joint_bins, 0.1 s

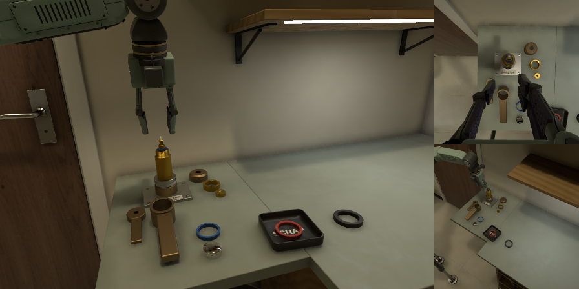R joints -45 116 67 111 72 99 -86, 657 -114 207, 24 6 -97, 25 -97 0, 44. Torso joints 581. Camera 86 -233 339, 95 -1 -31, -3 -100 -4

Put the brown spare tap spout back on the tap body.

126 126 125 143 123 125 115 94 128
